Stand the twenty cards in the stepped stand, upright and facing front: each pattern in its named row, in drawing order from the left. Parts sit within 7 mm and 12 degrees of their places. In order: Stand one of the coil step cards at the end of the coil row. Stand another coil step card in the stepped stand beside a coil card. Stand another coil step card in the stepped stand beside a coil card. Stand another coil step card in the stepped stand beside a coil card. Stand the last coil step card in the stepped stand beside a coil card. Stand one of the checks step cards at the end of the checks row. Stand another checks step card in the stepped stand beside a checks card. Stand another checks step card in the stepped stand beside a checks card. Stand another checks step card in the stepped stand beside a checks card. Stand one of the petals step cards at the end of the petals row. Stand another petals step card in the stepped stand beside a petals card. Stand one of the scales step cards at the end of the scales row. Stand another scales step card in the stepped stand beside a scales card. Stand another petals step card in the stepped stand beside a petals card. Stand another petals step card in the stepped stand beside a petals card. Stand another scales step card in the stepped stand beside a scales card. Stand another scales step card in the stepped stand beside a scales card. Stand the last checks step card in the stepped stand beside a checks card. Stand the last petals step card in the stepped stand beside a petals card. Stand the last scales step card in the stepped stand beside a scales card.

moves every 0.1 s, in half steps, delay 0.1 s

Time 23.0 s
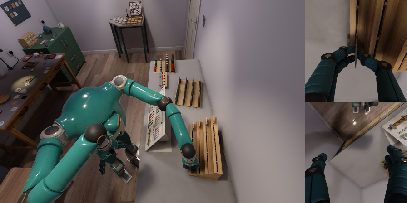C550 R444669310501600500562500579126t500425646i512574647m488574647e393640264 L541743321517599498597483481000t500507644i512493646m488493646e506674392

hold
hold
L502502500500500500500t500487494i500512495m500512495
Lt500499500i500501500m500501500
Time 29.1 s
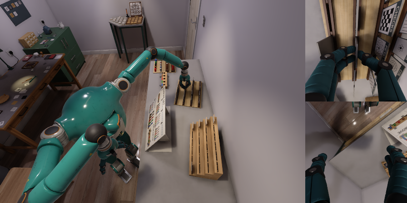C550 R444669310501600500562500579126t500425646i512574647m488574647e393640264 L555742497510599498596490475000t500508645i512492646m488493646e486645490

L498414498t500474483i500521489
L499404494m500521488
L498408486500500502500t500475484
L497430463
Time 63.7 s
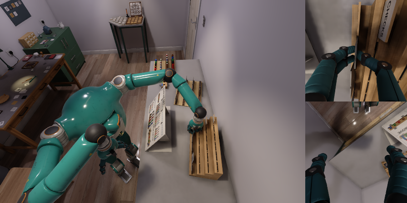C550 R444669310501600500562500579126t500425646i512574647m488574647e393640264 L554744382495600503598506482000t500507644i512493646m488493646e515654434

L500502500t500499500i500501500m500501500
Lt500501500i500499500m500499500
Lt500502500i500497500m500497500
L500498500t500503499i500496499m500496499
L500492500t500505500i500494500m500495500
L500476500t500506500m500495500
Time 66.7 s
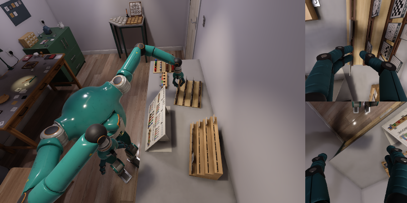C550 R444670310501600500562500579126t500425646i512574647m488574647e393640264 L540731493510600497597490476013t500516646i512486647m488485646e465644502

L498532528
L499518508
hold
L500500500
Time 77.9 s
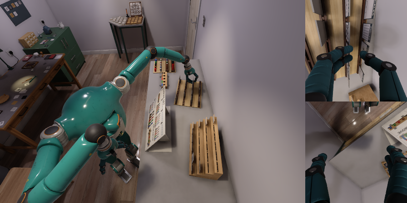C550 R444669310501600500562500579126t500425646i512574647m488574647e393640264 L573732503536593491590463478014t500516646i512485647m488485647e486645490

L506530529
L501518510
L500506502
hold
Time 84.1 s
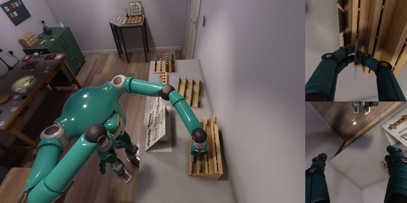C550 R444669310501600500562500579126t500425646i512574647m488574647e393640264 L553729334514599499597486482000t500507644i512493646m488493646e511658401

L502518500
L504514499
L509508497
L510506498
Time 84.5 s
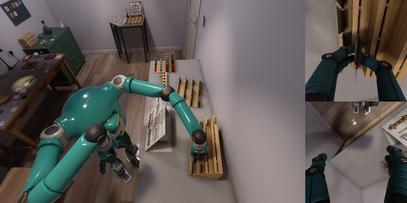C550 R444669310501600500562500579126t500425646i512574647m488574647e393640264 L553733334514599499597486482000t500507644i512493646m488493646e510660400

L510508499500500500500
hold
hold
L502502500
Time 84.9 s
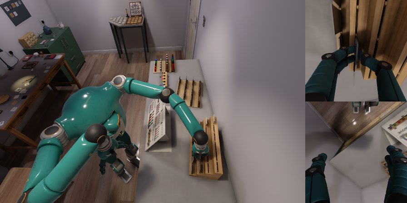C550 R444669310501600500562500579126t500425646i512574647m488574647e393640264 L555734334514599499597486482000t500507644i512494646m488493646e510662398

hold
L502502500500500500500t500481490i500519490m500517491
Lt500493497i500507497m500506497
Lt500501500i500499500m500499500
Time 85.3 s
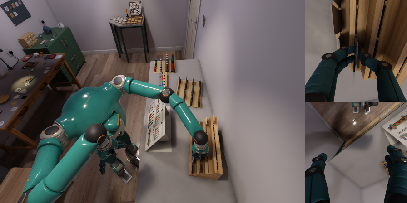C550 R444669310501600500562500579126t500425646i512574647m488574647e393640264 L555734334514599499597486482000t500507644i512494646m488493646e510662398

L500504500t500502500i500498500m500498500
Lt500503500i500497500m500497500
L500498500t500503500i500496500m500496500
L500490500t500506500i500494500m500494500
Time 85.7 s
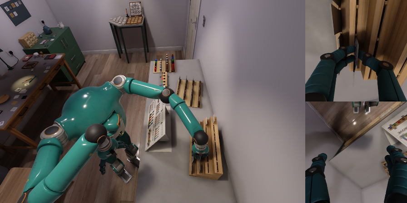C550 R444670310501600500562500579126t500425646i512574647m488574647e393640264 L555735334514599499597486482002t500510645i512491646m488491646e510662398

L500476500t500504500
L500464502
L501448510
L500442528t500501501m500499501
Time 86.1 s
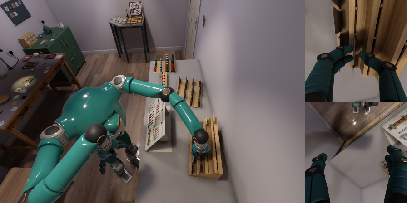C550 R444669310501600500562500579126t500425646i512574647m488574647e393640264 L555730334514599499597486482012t500515645i512486646m488486646e510660399

L503456559
L505476586
L509490602500502502500e517472602
L508496608
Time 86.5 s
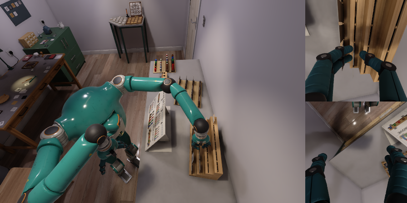C550 R444669310501600500562500579126t500425646i512574647m488574647e393640264 L556720346514599499597486482014t500516646i512485647m488485647e514652413

L508500608
L506504608500502500500
L506506608
L508508608
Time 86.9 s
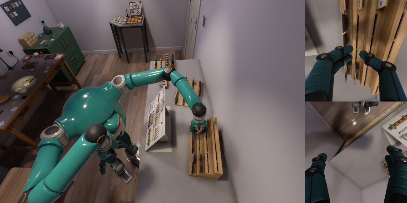C550 R444669310501600500562500579126t500425646i512574647m488574647e393640264 L558720370514599498597486481014t500516646i512485647m488485647e514648436

L508508608
L508510606500502500500
L508510608
L508512608500502502500
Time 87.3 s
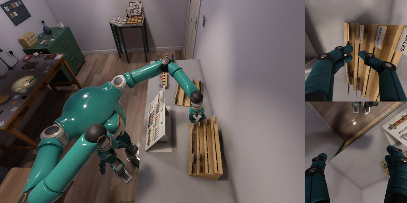C550 R444669310501600500562500579126t500425646i512574647m488574647e393640264 L560722393514599498597486480014t500516646i512485647m488485647e510647455

L506512608
L506512606500502500500
L508512606
L508512608500502500500
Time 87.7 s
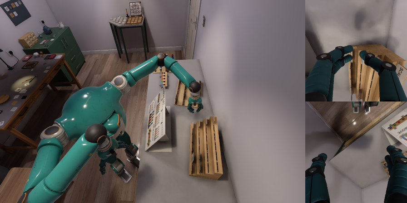C550 R444669310501600500562500579126t500425646i512574647m488574647e393640264 L561724417513599497597486478014t500516646i512485647m488485647e503647471

L508510608
L508510608500502500500
L508510606
L508508606
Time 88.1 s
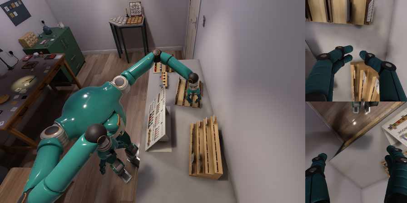C550 R444669310501600500562500579126t500425646i512574647m488574647e393640264 L563727441513599497596486477014t500516646i512485647m488485647e495645481

L508510606
L506514606500502500500
L507524600
L507534586
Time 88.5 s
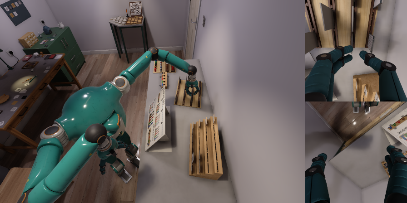C550 R444669310501600500562500579126t500425646i512574647m488574647e393640264 L565729464513599496596487476014t500516646i512485647m488485647e490645486

L506538555
L502534527
L501520510
hold
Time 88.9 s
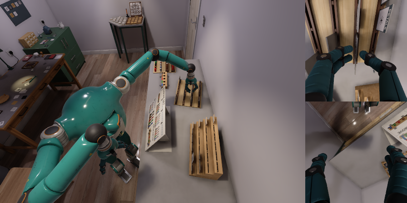C550 R444669310501600500562500579126t500425646i512574647m488574647e393640264 L566737477513599496596487476014t500516646i512485647m488485647e491647486

hold
hold
L503516496500500498500
L505532497t500495500i500504500m500505500
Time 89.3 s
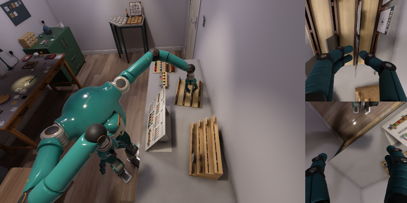C550 R444669310501600500562500579126t500425646i512574647m488574647e393640264 L566738478513599496596486476014t500516646i512485647m488485647e491647486

L507534497500500498500t500494500i500505500m500506500
L506526499t500494500m500506500
L502514498t500494500i500505500m500506500e512502490
Lt500494500i500505500m500506500
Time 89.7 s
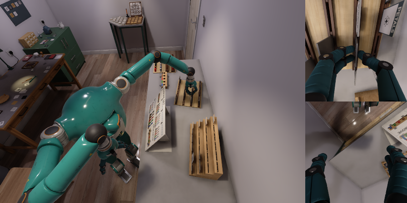C550 R444669310501600500562500579126t500425646i512574647m488574647e393640264 L567745477514599497596486476003t500510646i512490647m488490647e493650485

L502498500t500499500i500505500
Lt500494497i500504498m500506497
L500498500t500482490i500512494m500514493
L498482498t500472482i500519489m500520488
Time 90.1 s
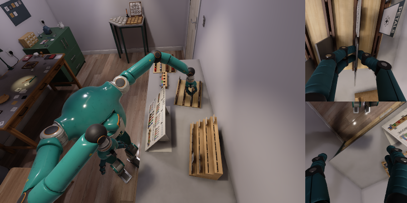C550 R444670310501600500562500579126t500425646i512574647m488574647e393640265 L567745477514599497596485476000t500509646i512492647m488493647e494649484

L496460497t500470480i500521488m500523487
L498432500t500471481
L498412498t500472482
L498408498
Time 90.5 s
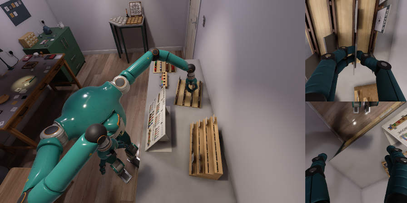C550 R444669310501600500562500579126t500425646i512574647m488574647e393640265 L567734477514599497596485476000t500507645i512493646m488493646e491646486

L499416492
L499432467
L497450441500500502500
L494468416
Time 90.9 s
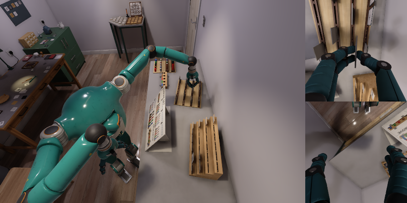C550 R444669310501600500562500579126t500425646i512574647m488574647e393640265 L567717472514599497596485476000t500507645i512493646m488493646e486642489

L495482398502500502500
L494490390501498504500
L494496388
L494500388
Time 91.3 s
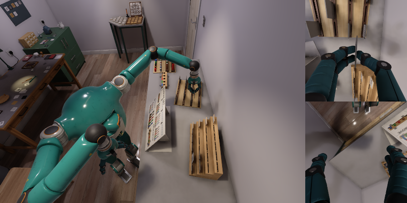C550 R444669310501600500562500579126t500425646i512574647m488574647e393640265 L565713450512599498596487477000t500507645i512493646m488493646e490642485

L494502390500500502500
L492504390499498504500
L492504390499498504500e543506444
L494504390499498504500e542500435
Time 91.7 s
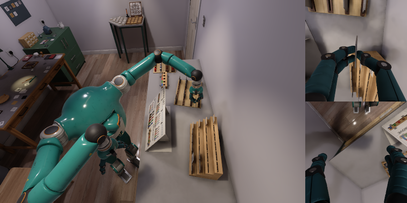C550 R444669310501600500562500579126t500425646i512574647m488574647e393640265 L563713426511599498597489478000t500507645i512493646m488493646e499644476

L494504390
L494504390500498502500
L494504390499498504500
L494508390
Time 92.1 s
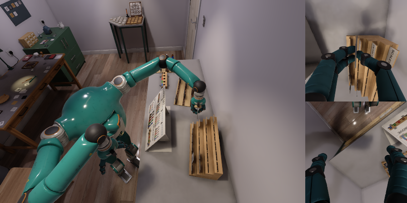C550 R444669310501600500562500579126t500425646i512574647m488574647e393640264 L562714401508600498597491479000t500507645i512493646m488493646e508645461

L494508390502498502500
L494508392
L494510392500500502500
L494512392500500502500
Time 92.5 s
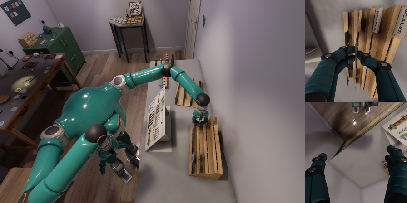C550 R444669310501600500562500579126t500425646i512574647m488574647e393640264 L561716377507600499598493480000t500507645i512493646m488493646e514648442

L496516392500498502500
L495526398
L495534410
L496538443500500500500
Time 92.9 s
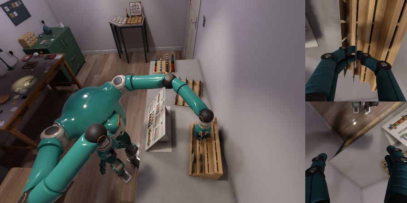C550 R444669310501600500562500579126t500425646i512574647m488574647e393640264 L559721354505600499598495481000t500507645i512493646m488493646e515653420

L500534476
L501520494
hold
hold
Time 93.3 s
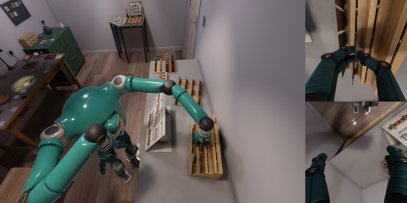C550 R444669310501600500562500579126t500425646i512574647m488574647e393640264 L559726349505600499598495481000t500507645i512493646m488493646e514658411

hold
L498508502500500498500
L494516501501498496500
L494518501
L498516502
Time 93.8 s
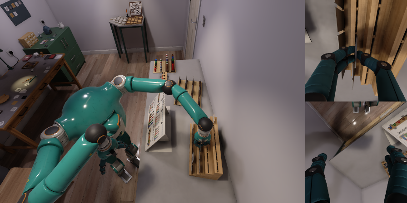C550 R444669310501600500562500579126t500425646i512574647m488574647e393640264 L558728349506600499598494481000t500507645i512493646m488493646e514658412

L500516500
L500518500
L500518500
L502516500
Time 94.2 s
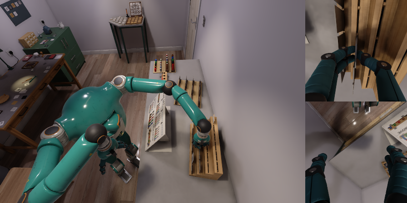C550 R444669310501600500562500579126t500425646i512574647m488574647e393640264 L558732349507600499598493482000t500507645i512493646m488493646e514660412

L502510500
hold
L500502500
hold
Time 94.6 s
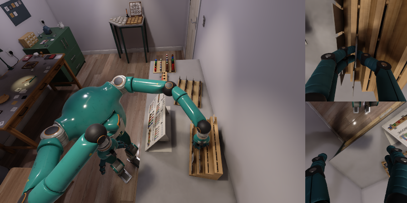C550 R444669310501600500562500579126t500425646i512574647m488574647e393640264 L558734349507600499598493482000t500507645i512493646m488493646e514661412

Lt500479488i500517492m500518491
L500504500t500492497i500506498m500506498
Lt500501500i500499500m500499500
Lt500502500i500498500m500498500
Lt500503500i500497500m500497500
L500500500t500504500i500496500m500496500
L500490500t500506500i500494500m500494500
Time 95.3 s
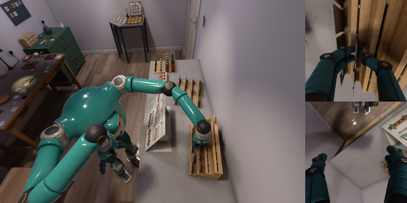C550 R444670310501600500562500579126t500425646i512574647m488574647e393640264 L558735349507600500598494482002t500510645i512491646m488491647e514661411

L500474500i500496500
L500462502i500497500
L502452512
L506450529e502464529
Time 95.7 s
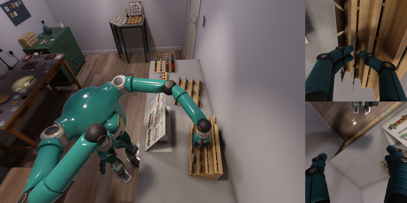C550 R444669310501600500562500579126t500425646i512574647m488574647e393640264 L558730349507600499598493482013t500515645i512486646m488485647e514659412

L511464560500502498500
L515482587501502496500
L517496604499502496500
L518502608499502496500
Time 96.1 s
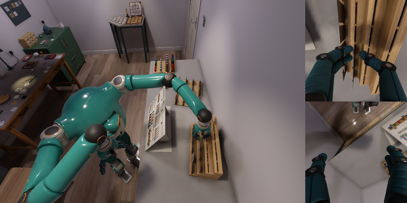C550 R444669310501600500562500579126t500425646i512574647m488574647e393640264 L560722361509600500598492481013t500516645i512485646m488485647e515652424

L520504610499502496500
L518506608499502494500
L518508608499500494500
L518510608499502494500
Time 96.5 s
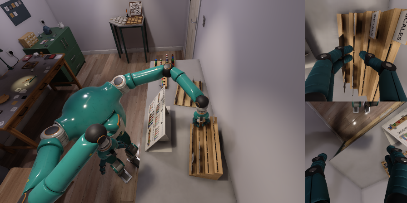C550 R444669310501600500562500579126t500425646i512574647m488574647e393640264 L565722385513599498597487479013t500516645i512485646m488485647e513650446

L520510608499502492500
L518510608499502492500
L518510608499502494500
L520510608497502493500
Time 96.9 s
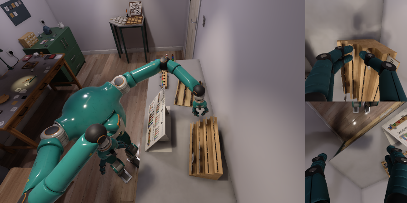C550 R444669310501600500562500579126t500425646i512574647m488574647e393640264 L569725409518598497596482478013t500516645i512485646m488485647e507649463

L520510608497502493500
L518510608499502494500
L519514606499502494500
L519518604499500494500
